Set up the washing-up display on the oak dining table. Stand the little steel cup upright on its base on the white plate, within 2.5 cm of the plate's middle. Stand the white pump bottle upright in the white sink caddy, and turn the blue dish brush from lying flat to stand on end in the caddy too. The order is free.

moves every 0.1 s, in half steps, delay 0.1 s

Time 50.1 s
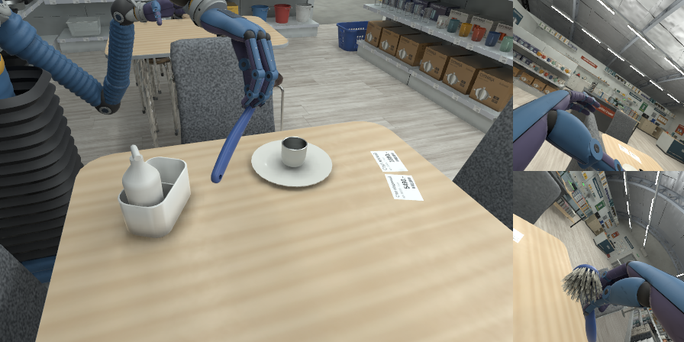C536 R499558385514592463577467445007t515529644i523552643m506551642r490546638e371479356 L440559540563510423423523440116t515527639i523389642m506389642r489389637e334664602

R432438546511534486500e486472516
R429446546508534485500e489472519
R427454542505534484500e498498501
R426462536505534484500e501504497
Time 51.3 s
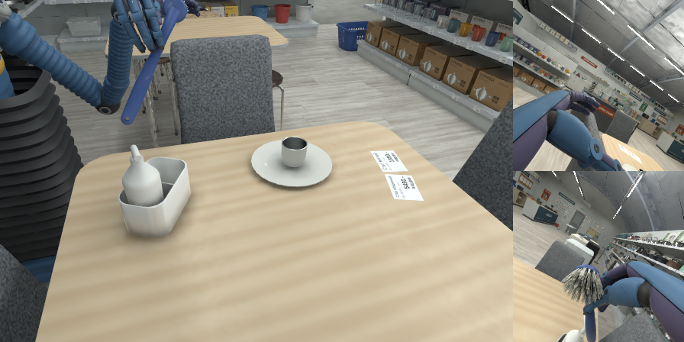C536 R456543402529587461505458410007t515529644i523552643m506551642r490546638e360468359 L440559540563510423423523440116t515527639i523389642m506389642r489389637e334664602

R437532496501526472500e502494508
R440538493503526471500e498480521
R444544488503524471500e503486519
R450548485502524470500e513506504
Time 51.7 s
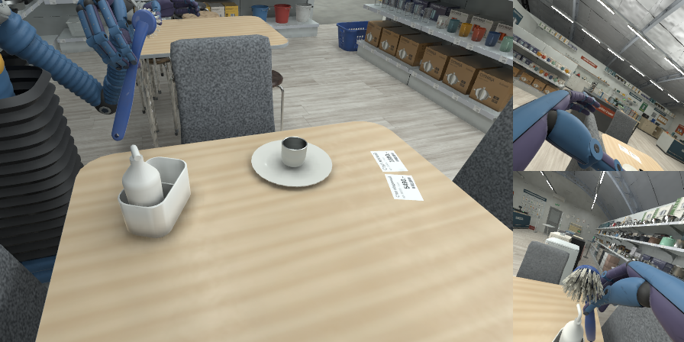C536 R444550401539581456480461410007t515529644i524552642m505551642r490546638e358466361 L440559540563510423423523440116t515527639i523389642m506389642r489389637e334664602

R457552482502522470500e522522491
R468550481501518472500
R477540485503514476500
R484528490503510480500
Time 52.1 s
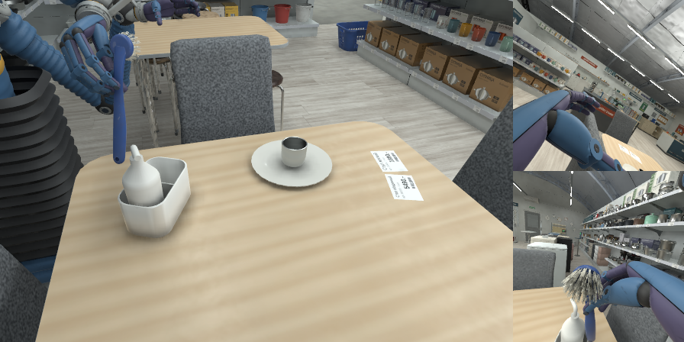C536 R437561397549572451460468414007t515530644i524552642m505551642r490546638e360468359 L440559540563510423423523440116t515527639i523389642m506389642r489389637e334664602

R490514494503508487500
R495504498
hold
hold
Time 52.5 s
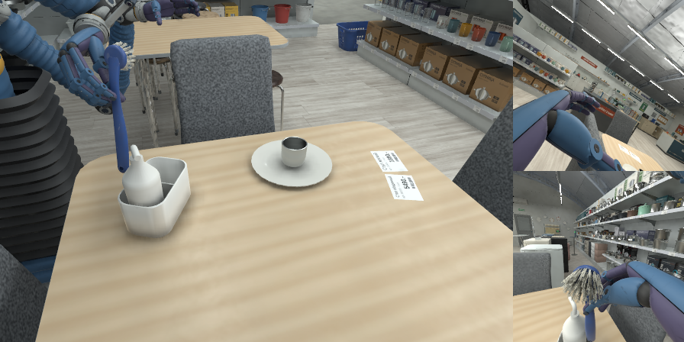C536 R436564395552569449454473416007t515530644i524552642m505551642r490546638e362470358 L440559540563510423423523440116t515527639i523389642m506389642r489389637e334664602

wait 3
R497498504
hold
hold
R498494501
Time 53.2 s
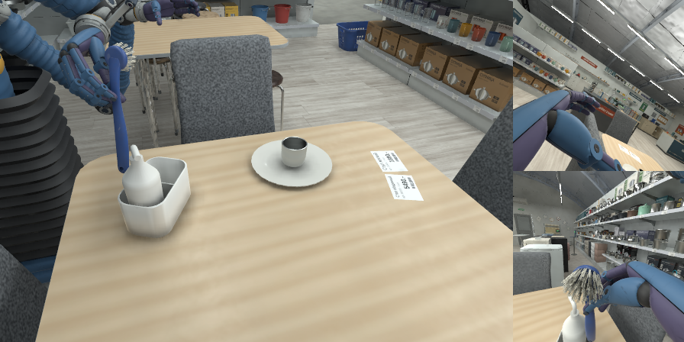C536 R436564395552569449454473416007t515530644i524552642m505551642r490546638e363471358 L440559540563510423423523440116t515527639i523389642m506389642r489389637e334664602

hold
hold
R500498491506498495500i497487494m500499500e487494496
R502500481515498490500e466490486
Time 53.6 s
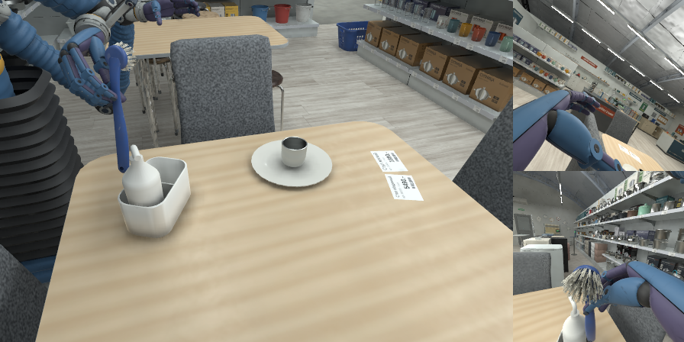C536 R436564395552569449454473416007t515530644i524552642m505551642r490546638e362471358 L440559540563510423423523440116t515527639i523389642m506389642r489389637e334664602

R501500475521498489500e458506466
R502500474522498491500
R504502478519498493500
R502506483513498495500
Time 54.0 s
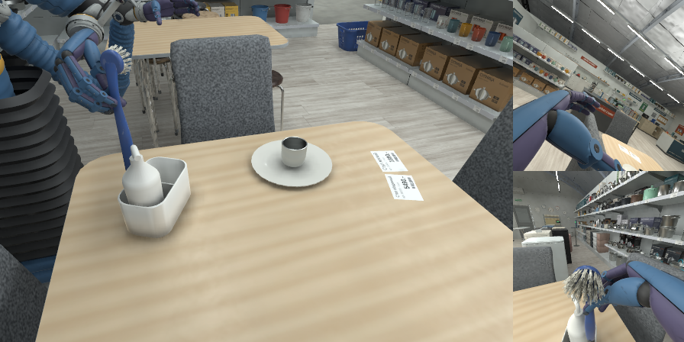C536 R437565391558571459454487412007t515530644i524552642m505551642r490546638e354472351 L440559540563510423423523440116t515527639i523389642m506389642r489389637e334664602

R499514494
R498520501502500499500
R497524504
R496526502
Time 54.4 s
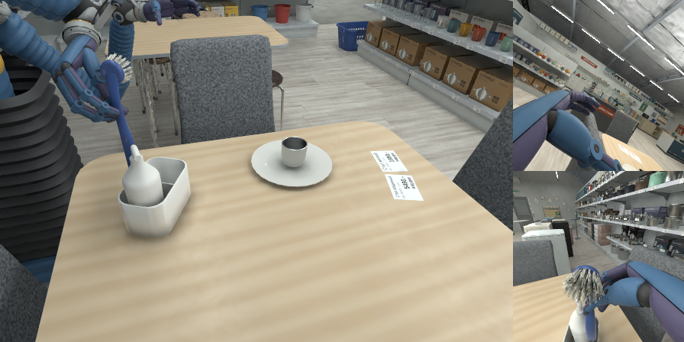C536 R438569389559572464454494411007t515530644i524552642m505551642r490546638e352476346 L440559540563510423423523440116t515527639i523389642m506389642r489389637e334664602

R496524500
R497516499
R498508501
hold
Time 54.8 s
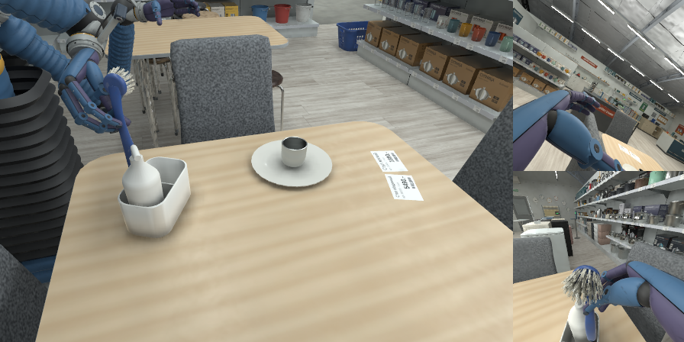C536 R438575389559572464454494411007t515530644i524552642m505551642r490546638e355478346 L440559540563510423423523440116t515527639i523389642m506389642r489389637e334664602

hold
hold
R498508501502502499500
R498522501504504498500
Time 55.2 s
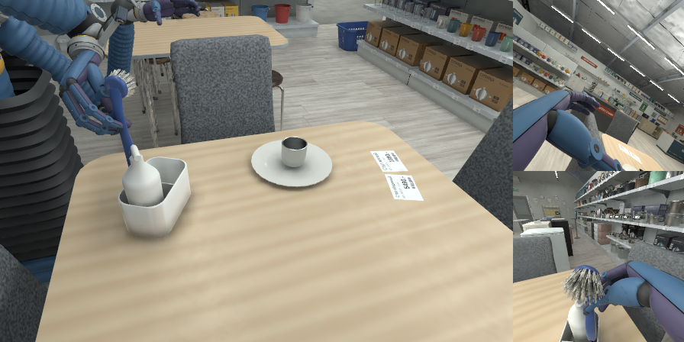C536 R438575389559572464454494411007t515530644i524552642m505551642r490546638e356478346 L440559540563510423423523440116t515527639i523389642m506389642r489389637e334664602

R497534499504506500500e528498519
R497538499504506500500e530482536
R497538499504504500500e529492526
R496538497505502502500i496486494
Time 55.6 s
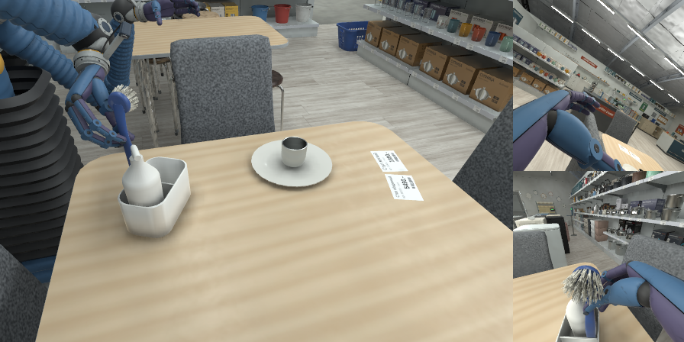C536 R438583389558573464451497413007t515530644i524552642m505551642r490546638e360477350 L440559540563510423423523440116t515527639i523389642m506389642r489389637e334664602

R498532496
R498526496504500500500
R497518499
R496510500503500501500
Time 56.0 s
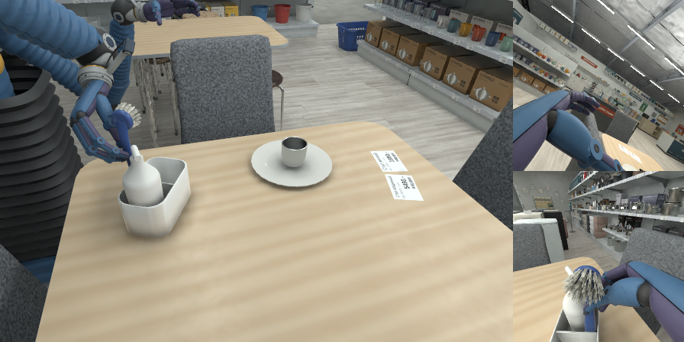C536 R438591388557575466450499413007t515530644i522552642m505551642r490546638e363480349 L440559540563510423423523440116t515527639i523389642m506389642r489389637e334664602

R496504502
hold
R498498501
hold
hold
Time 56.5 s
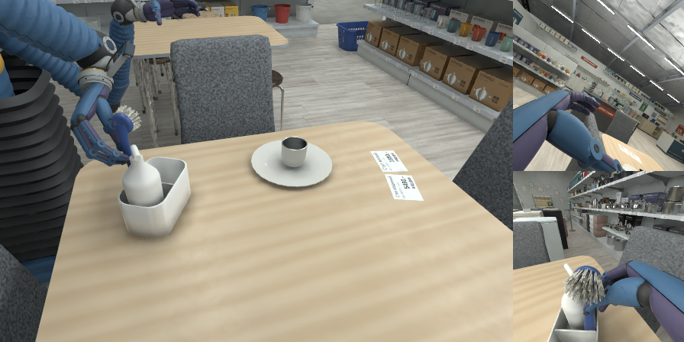C536 R438592388557575466450499413007t515530644i523552642m505551642r490546638e364481349 L440559540563510423423523440116t515527639i523389642m506389642r489389637e333664602

Rt502508500i499493497m500499500
Rt500501500i500500501m500499500
Rt500499500i500501500m500501500r500501500
R498498501
Rt501499500i500501500m500502500r500502500
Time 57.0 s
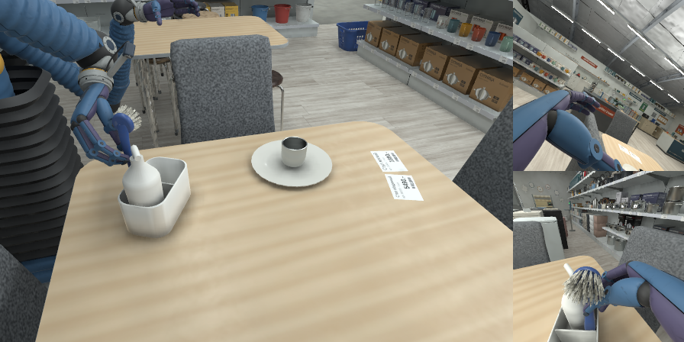C536 R438592388557575467450499413009t514528644i523553643m505551642r490546638e364481349 L440559540563510423423523440116t515527639i523389642m506389642r489389637e333664602

Ri500502500m500502500r500502500
Rt501495500i500506500m500505500r500506500
Rt500490501i500512500m500509500r500509499
Rt500485500i500516500m500512500r500511499
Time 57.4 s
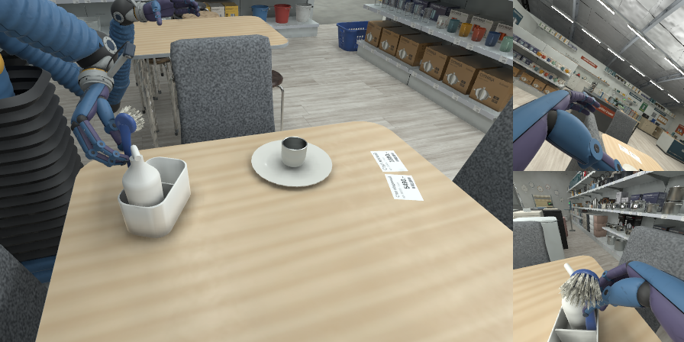C536 R438592388557575467450499413013t515526644i523554642m505554642r489550638e364481349 L440559540563510423423523440116t515527639i523389642m506389642r489389637e333664602

Rt500488500i499519500m500512500r500514500
Rt500490499i499519499m500511500r500511500
Rt500493499i499517499m500509500r500512500
Rt500496499i500508500r500510500
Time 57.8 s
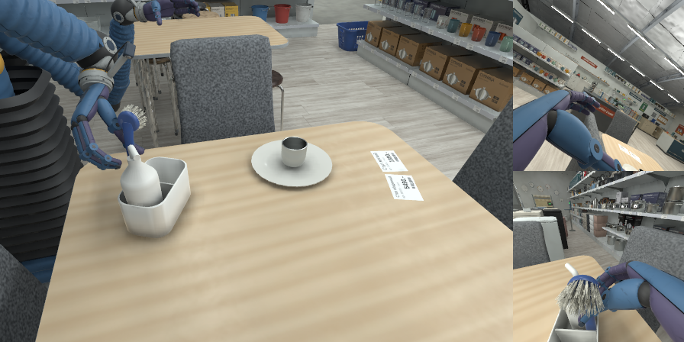C536 R438592388557575467450499413046t515511644i522575641m505569642r489565637e364481349 L440559540563510423423523440116t515527639i523389642m506389642r489389637e334664602

Rt500499500i501496501
R490494507500502500500i501492501
R475492517500504500500i501493501
R458490528501508502500
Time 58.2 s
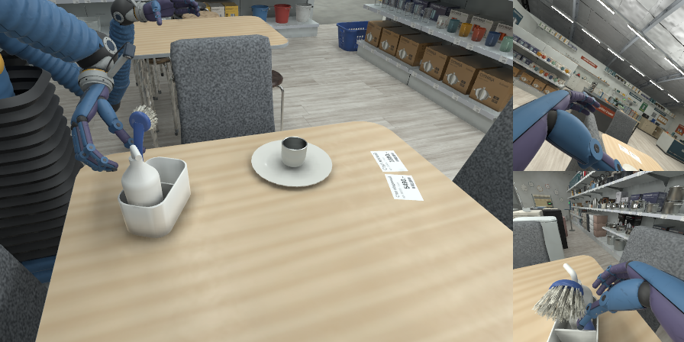C536 R438592388557575466450499414054t515508644i523578642m506575642r489575637e364481349 L440559540563510423423523440116t515527639i523389642m506389642r489389637e334664602

R443488538501510502500
R432482551502516504500
R429472563503522505500
R435462570503526505500
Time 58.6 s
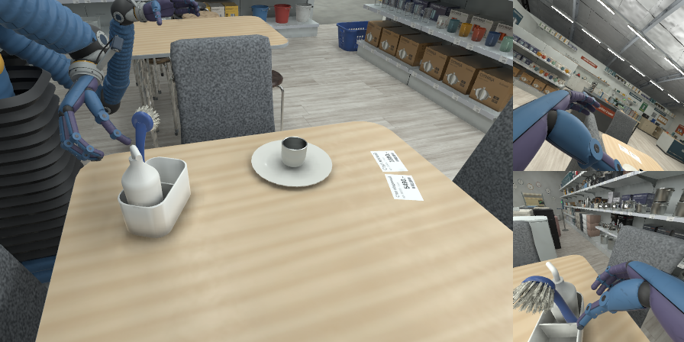C536 R427590396553576463443499418052t515508644i523575642m505575642r489575637e366478353 L440559540563510423423523440116t515527639i523389642m506389642r489389637e333664602

R444456570503524505500
R455458561505522504500
R466464547505520504500
R479476529504514503500
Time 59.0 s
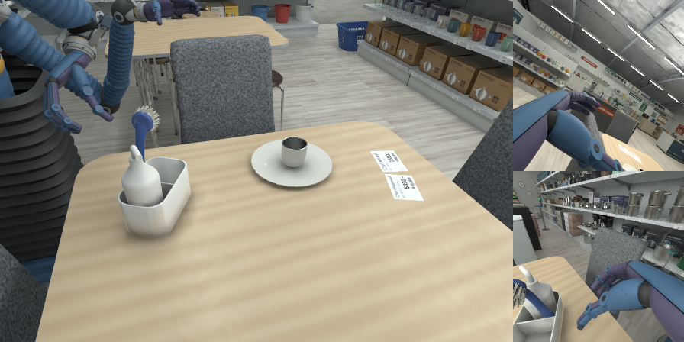C536 R415583409544578456430499428052t515508644i523575642m505575642r489575637e369471363 L440559540563510423423523440116t515527639i523389642m506389642r489389637e334664602

R489488514
hold
hold
hold
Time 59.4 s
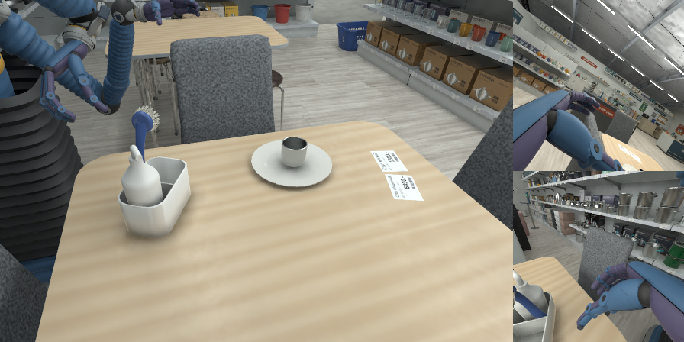C536 R412580413540579455426499433052t515508644i523575642m505575642r489575637e369469365 L440559540563510423423523440116t515527639i523389642m506389642r489389637e334664602

hold
hold
R498496501
hold
